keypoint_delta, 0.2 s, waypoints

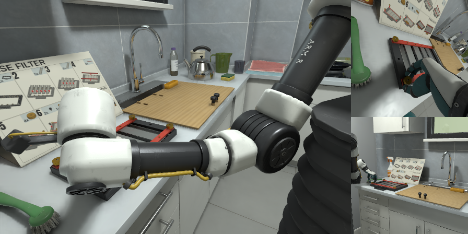R -173 312 342, 0 100 0, -33 0 94, 24, tips 14 27 124, 25 66 126, 7 66 125, -10 43 56, -22 42 51. Base. Camera 359, -1 43 91, 100 2 0

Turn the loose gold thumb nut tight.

R501501500521500510479500493t500498500i500503500m500502500r500500500l501499501 B500500500
